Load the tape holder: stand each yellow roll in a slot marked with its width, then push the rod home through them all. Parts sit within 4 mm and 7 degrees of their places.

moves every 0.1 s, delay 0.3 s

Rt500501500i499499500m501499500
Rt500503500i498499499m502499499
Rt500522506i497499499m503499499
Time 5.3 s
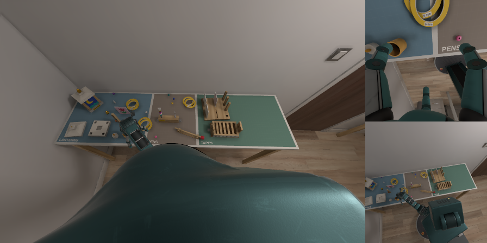C562 R418694327500600501579501439148t500416653i573542653m427542653e476643266 E484561

Rt500527507i496498500m504498500
Rt500527505i496498500m504498500
Rt500531500
Rt500534495
Rt500533492
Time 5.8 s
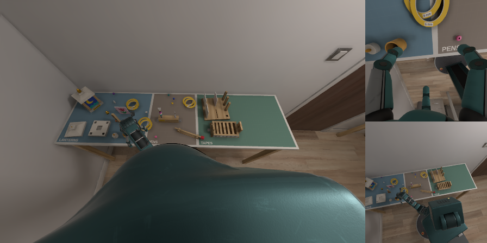C562 R418695327500600501579501439130t500439659i569540652m431540652e476643266 E484561

Rt500531487
Rt500529483
Rt500526480
Rt500523477
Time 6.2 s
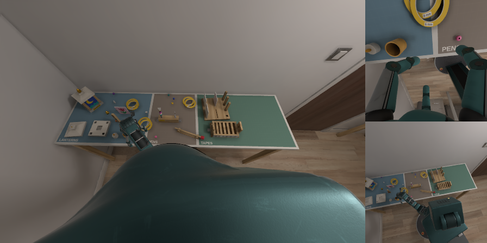C562 R418694327500600501579501439099t500480653i566538652m434538652e476643266 E484561

Rt500518482
Rt500514486
R504497500500498499500t500512488
R511494501501495497500t500509491
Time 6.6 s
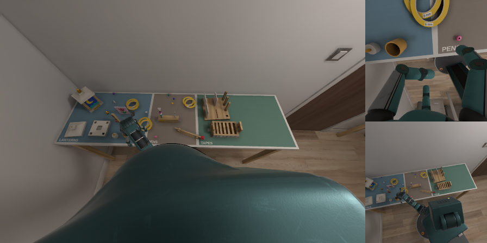C562 R418694327500600501579501439093t500511631i566538652m434538652e476643266 E484561

R522488502502491494500t500504490
R531482502502488492500t500501494
R537478501502485490500t500499497
R539476501502484490500t500499497
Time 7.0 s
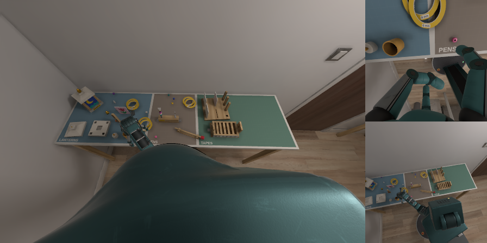C562 R422693327503600502583499444105t500529613i566538652m434538652e477643266 E484561

R540476501501484490500t500499496
R541476501501485489500t500500496
R540475500501485489500t500500497
R539475500501485489500
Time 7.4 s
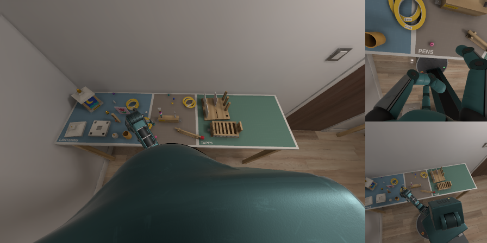C562 R436684328514599508591490461104t500529607i566538652m434538652e481644265 E484561

R533479499501487491500
R524485499501490493500
R514492499501494496500t500500501
R505497500500498498500
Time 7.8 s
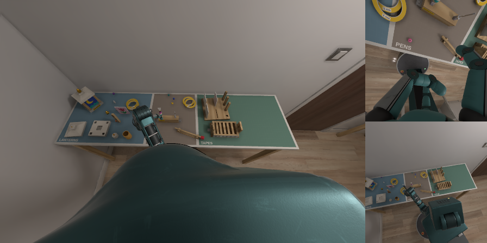C562 R456672328527595516596475485104t500529603i566538652m434538652e484645266 E484561

Rt500500502
Rt500500501
R500500500t500499497
B501500503
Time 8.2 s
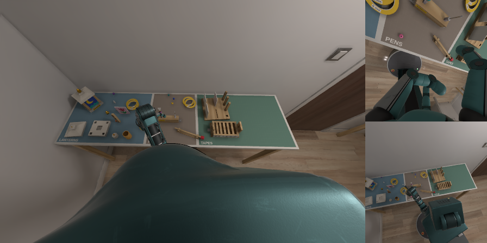C562 R461669328531593519595471492104t500529604i566538652m434538652e485645266 E484561

B505500509
B509500519
B514500529
R498501502 B518501538
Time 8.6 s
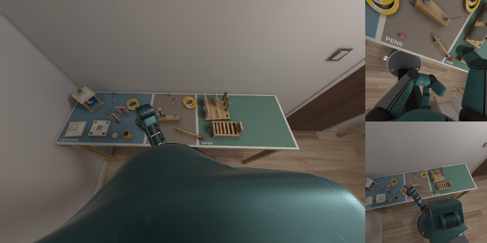C562 R461669328531593519595470492104t500528602i566538652m434538652e485645266 E484561

Rt500500501 B523501545
B527501552
Rt500501501 B529502558
Rt500501501 B532502566
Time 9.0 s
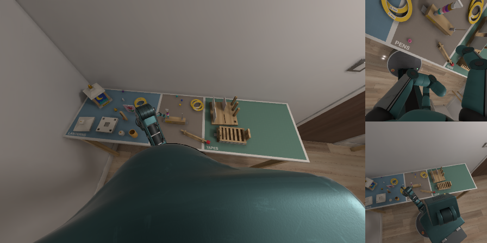C562 R461669328531593519595470492104t500528601i566538652m434538652e486645265 E484561

R499500500t500501502 B535502569
Rt500501502 B537503573
Rt500500501 B538503578
R499500500t500499498 B539503578
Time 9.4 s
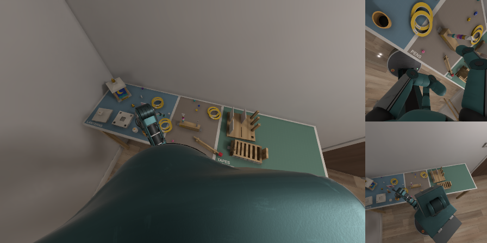C562 R461669328531593519595470492104t500529603i566538652m434538652e486645265 E484561

Rt500499497 B540503578
B540503579
B539503578
R499500500 B537503575
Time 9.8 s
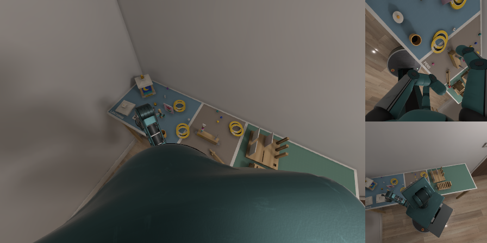C562 R461669328531593519595470492104t500529604i566538652m434538652e485645266 E484561

B536503572
B534503566
Rt500500501 B531502560
B528502554
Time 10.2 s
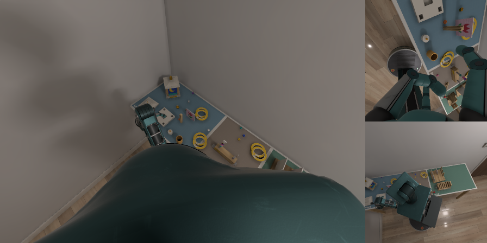C562 R461669328531593519595470492104t500528601i566538652m434538652e486645264 E484561

Rt500500502 B524502548
Rt500501502 B520502541
R501499499t500501502 B516501531
B512501523
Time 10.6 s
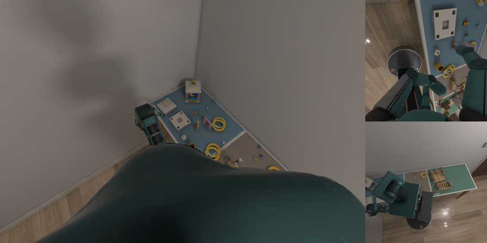C562 R461669328531593519595470492104t500528602i566538652m434538652e486645264 E484561

Rt500499497 B507501515
R502500499
hold
hold
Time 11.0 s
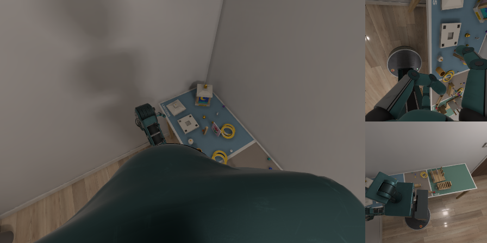C562 R461669328531593519595470492105t500529604i566538652m434538652e485645266 E484561

hold
R499500501
Rt500500501
hold
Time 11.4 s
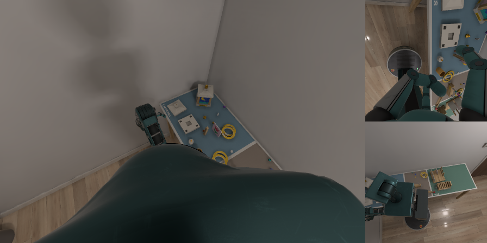C562 R461669328531593519595470491104t500528601i566538652m434538652e485645266 E484561

Rt500500501
Rt500501501
Rt500501502
Rt500501502 B500500500 E498500
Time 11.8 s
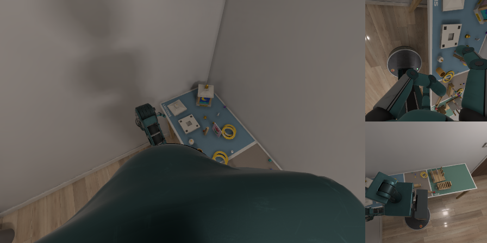C562 R461669328531593519595470492104t500528602i566538652m434538652e485645266 E484561

Rt500500501 E483500
Rt500499498 E456500
Rt500499497 E422500
E392500
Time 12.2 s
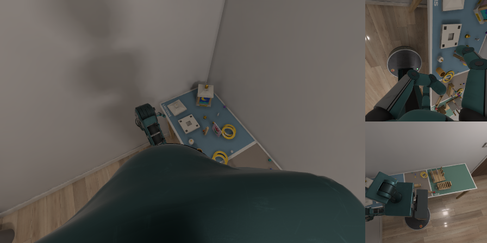C562 R461669328531593519595470492105t500529604i566538652m434538652e485645266 E484561

E372500
E365500
E372500
E392500
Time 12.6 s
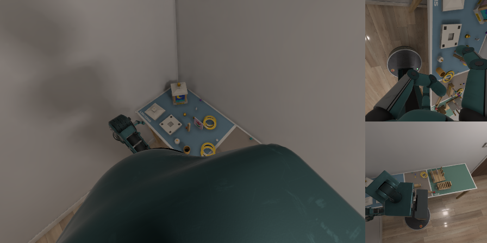C562 R430669309522593528592470525104t500528601i566538652m434538652e474645259 E464561

Rt500500501 E424500
hold
Rt500501502
hold
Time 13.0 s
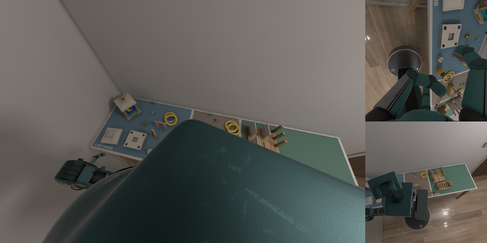C562 R400669262505593536567470568104t500528601i566538652m434538652e463645242 E434561

Rt500501502
hold
Rt500499498
hold
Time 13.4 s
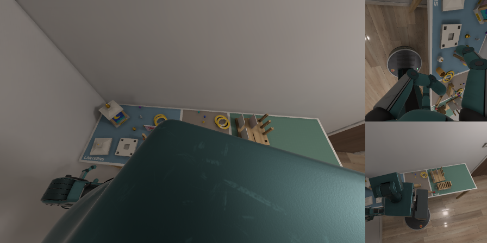C562 R397669253501593536560470575105t500529604i566538652m434538652e462645238 E428561

R500501500
R500505500t500499499e500506500
R500512500e500513500
R500518500e500518500
R500523500e502520500
R500526500t500501501e503521500
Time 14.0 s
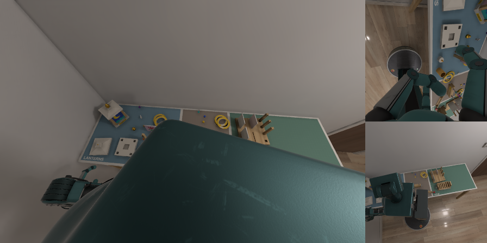C562 R397669252501593536559470575104t500528601i566538652m434538652e462644238 E428561

R500523500e501521500
R500520500t500501501e500521500
R500519500t500501502e500520500
R500520500e500520500
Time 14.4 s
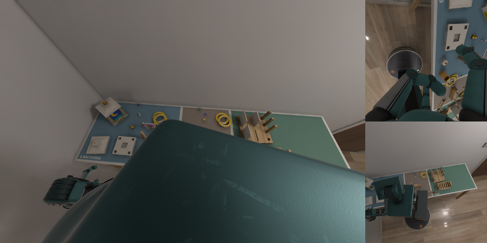C562 R397670252501593536560470575104t500528602i566538652m434538652e463645238 E428561

R500520500t500500501e500520500
R500520500t500499498e500520500
R500519500t500499497e500520500
R500519500e500520500
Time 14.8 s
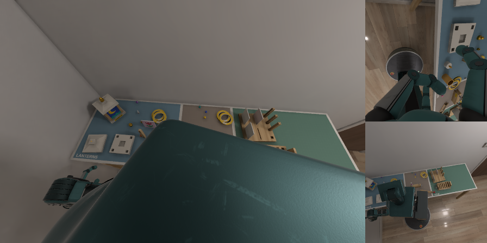C562 R397670252501593536559470575105t500529604i566538652m434538652e463644238 E428561

R500519500e500520500
R500520500e500520500
R500519500e500520500
R500515500t500500501e498519500
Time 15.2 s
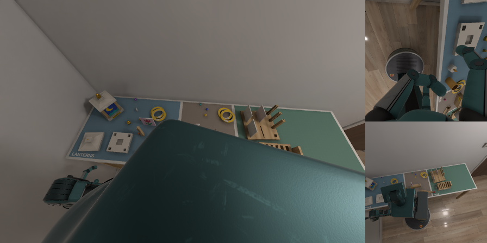C562 R397670252501593536559470575104t500528601i566538652m434538652e463645238 E428561

R500509500e497514500
Rt500500501
R500500500t500500501
Rt500501502
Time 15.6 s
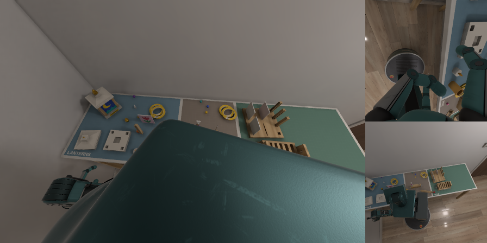C562 R397669252501593536559470575104t500528602i566538652m434538652e463644238 E428561

Rt500501502
hold
R500501503501499500500t500499498
R499504510503497499500t500499497
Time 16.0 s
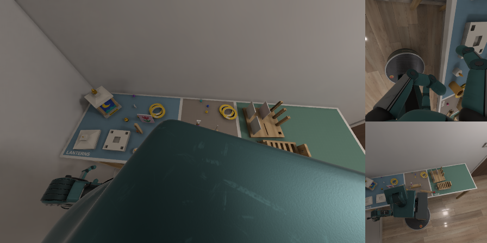C562 R397669252501593536559470575104t500529604i566538652m434538652e462645238 E428561

R498507520505493499500
R497509532508489498500
R497510540510486498500
R496509543511485498500
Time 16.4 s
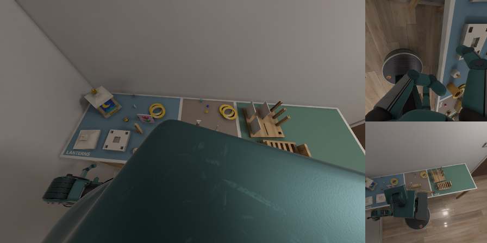C562 R397670256501592539556467576104t500528602i566538652m434538652e462645238 E428561

R496507543511485497500t500500501
R496505544510484497500
R496502545510484497500t500500501
R497500547509484497500t500500501
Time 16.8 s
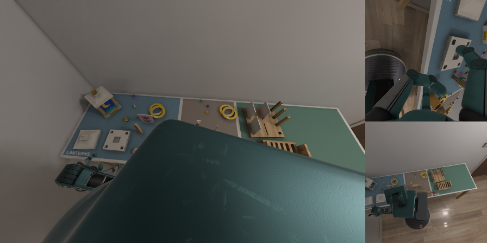C562 R395674273494585552539454580104t500528601i566538652m434538652e463645241 E428561

R498498548509484497500t500501502
R499496548509484498500t500501502
R501494549508483497500
R503492550508483497500t500499497
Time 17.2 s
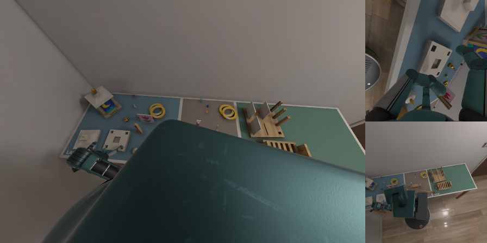C562 R393674294484578560517442580104t500528603i566538652m434538652e461644247 E428561

R505491551507483497500
R508489551507483496500
R511487551507483496500
R515487550507483496500
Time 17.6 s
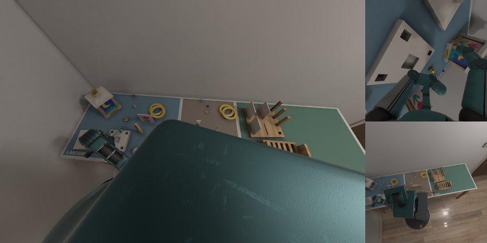C562 R394671316471571564494432573104t500529603i566538652m434538652e459642255 E428561

R518487549506484496500
R522487547505484496500t500500501
R526487545505483496500
R530487542505482495500t500500501
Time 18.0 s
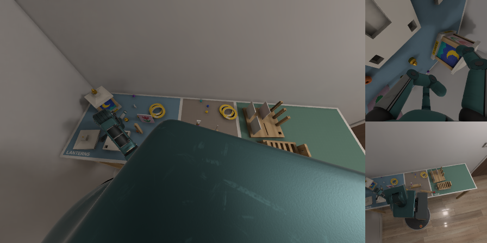C562 R398666336460568562475427564104t500528601i566538652m434538652e459637266 E428561

R533489539504482495500t500501501
R535491535503483495500t500501502
R538493531503483495500t500501502
R540496526502482495500t500500501
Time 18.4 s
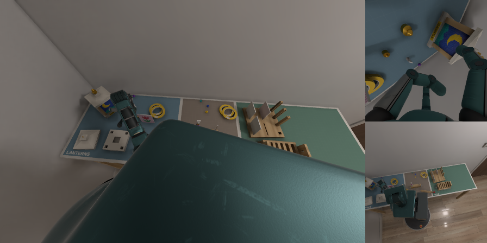C562 R409661356449566555455425549104t500528602i566538652m434538652e462631280 E428561

R541500521501482496500t500499498
R541503516500482496500t500499497
R540506510500482496500
R539510505499482496500
